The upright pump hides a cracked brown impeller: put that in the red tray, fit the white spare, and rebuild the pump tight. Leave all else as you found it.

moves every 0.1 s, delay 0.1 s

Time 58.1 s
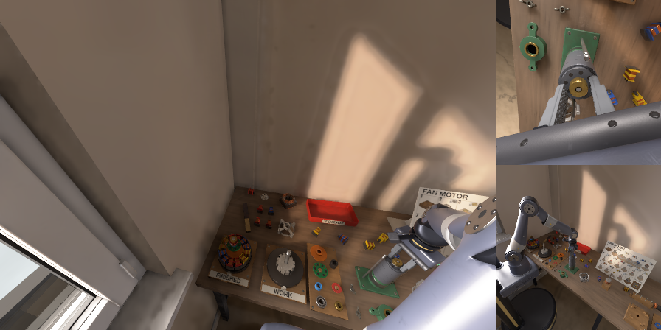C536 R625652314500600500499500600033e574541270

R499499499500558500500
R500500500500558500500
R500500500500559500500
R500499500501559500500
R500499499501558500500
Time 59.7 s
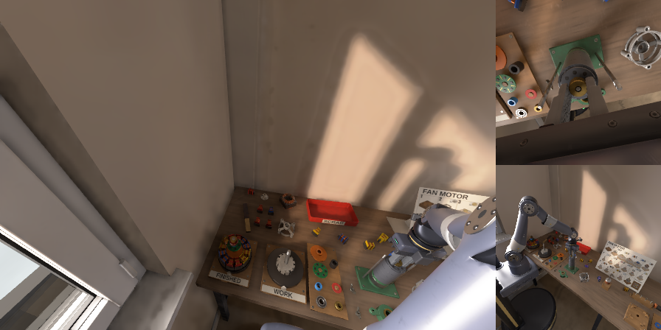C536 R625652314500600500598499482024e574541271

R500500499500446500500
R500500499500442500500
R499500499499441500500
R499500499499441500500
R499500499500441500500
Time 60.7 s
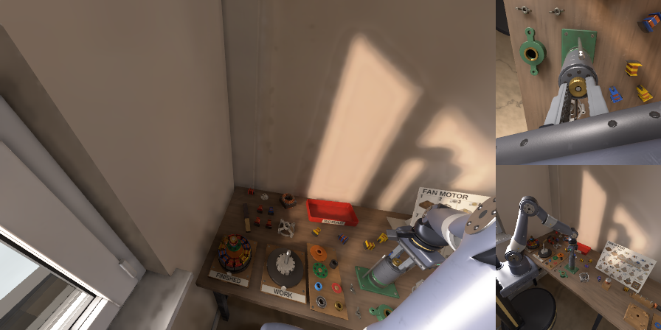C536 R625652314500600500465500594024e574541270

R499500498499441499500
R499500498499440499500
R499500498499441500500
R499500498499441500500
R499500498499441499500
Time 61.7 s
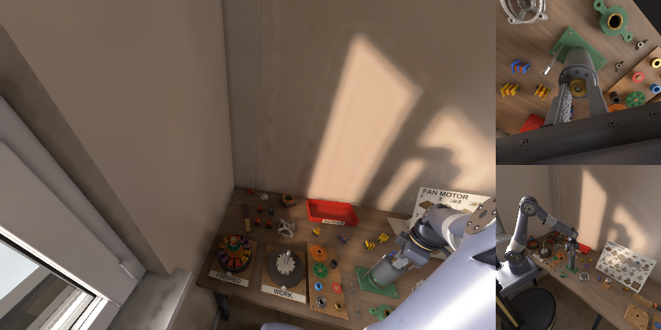C536 R625652314499600501445500416023e574541270

R500500498499441499500
R500500498500441499500
R500500499500454500500
R500500499499477500500
hold
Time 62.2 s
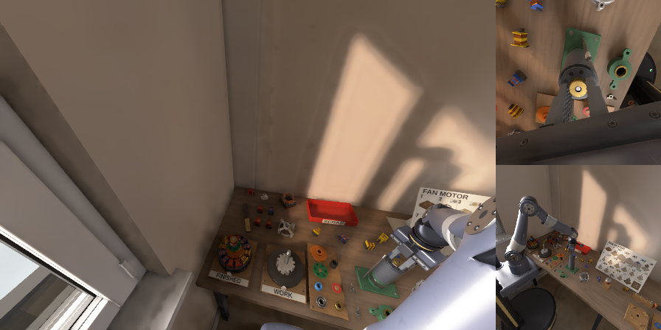C536 R625652314500600500537500407023e574541270

hold
R500500499500500500510
hold
hold
hold
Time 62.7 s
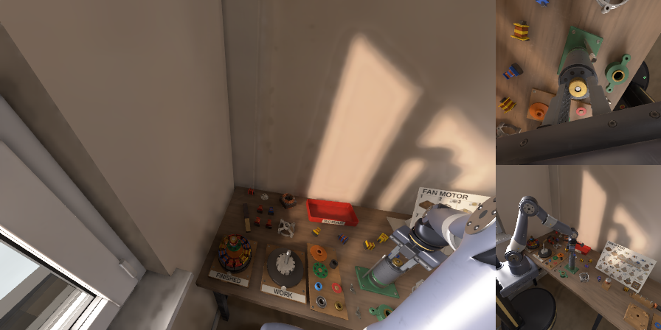C536 R625652314500600500539500408033e574541271

R500499499500504500500
R500499499500524500500
R500499500500546500500
R499500500500556500500
R499500500500558500500
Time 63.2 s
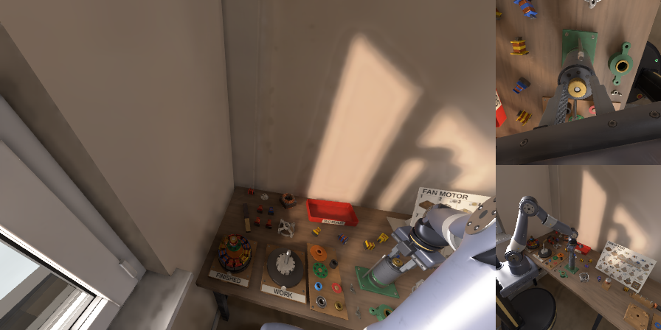C536 R625652314500600500494500400033e574541271

R500500499500559500500
R500499499500559500500
R500499499501559500500
R500500500501559500500
R500500500500559501500
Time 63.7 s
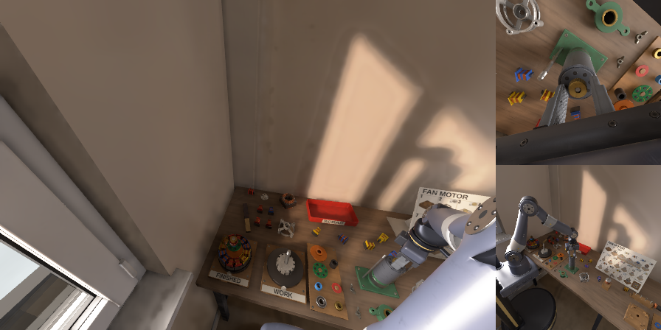C536 R625652314500600500408500460033e574541270

R500500500500558501500
R500500499500558500500
R500499499500559500500
R499499500501558500500
R499500500501558500500
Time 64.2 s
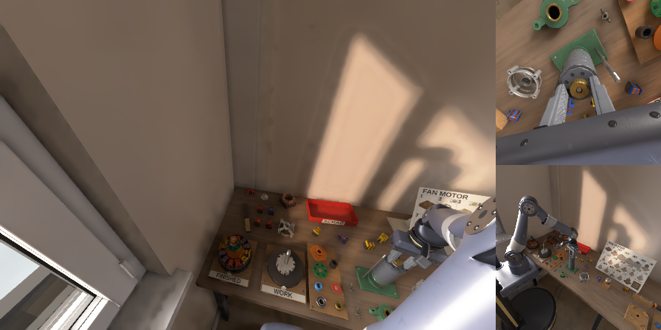C536 R625652314500600500422500563033e574541270

R500500499500558500500
R500500500500559501500
R500499500501559501500
R500499499500558500500
R500499499500558500500
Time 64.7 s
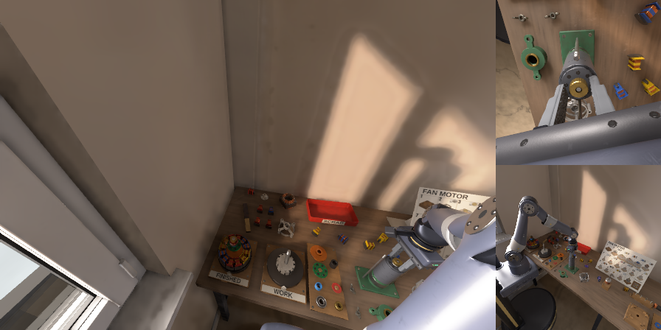C536 R625652314500600500520500598033e574541270

R500500500500559500500
R500500499500559500500
R499500499501558500500
R499500500501558500500
R500499500500555500500
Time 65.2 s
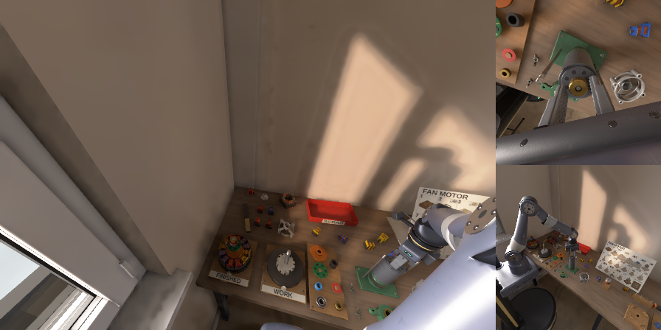C536 R625652314500600500593500538033e574541270

R500499500500537500500
R500500499500518500467
hold
R500500499500501500500
hold
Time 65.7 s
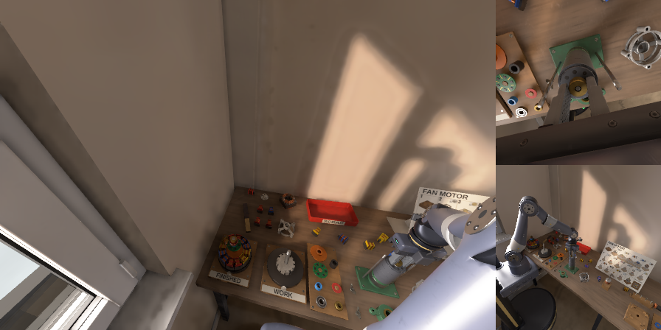C536 R625652314500600500598500480024e574541271

R500499500500496500500
R500499500500476500500
R500499500500454500500
R500499500500443500500
R499499500500440500500
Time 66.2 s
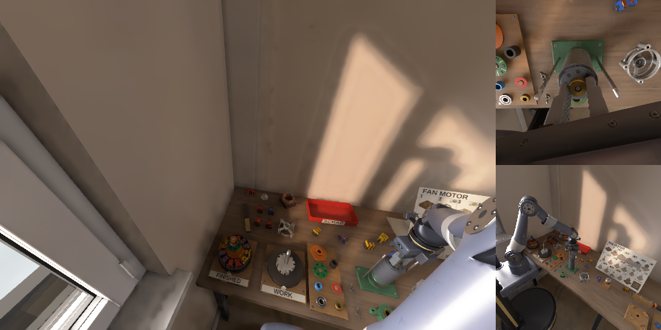C536 R625652314500600500597500526024e574541271

R499499500500441500500
R499499500500441500500
R499499499500441499500
R499499499500441499500
R499499499500440500500
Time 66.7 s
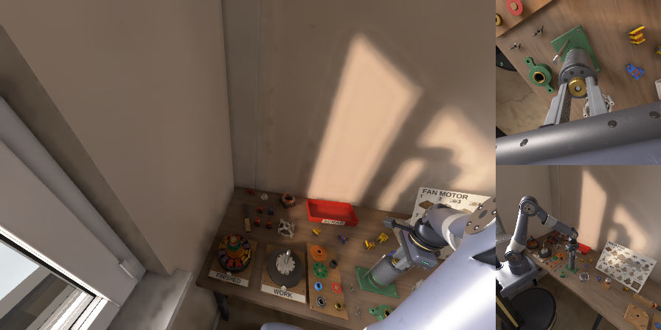C536 R625652314500600500521500598024e574541270

R498499499500440500500
R498499499499440500500
R498499498499440500500
R499499498499441500500
R499499498499441500500
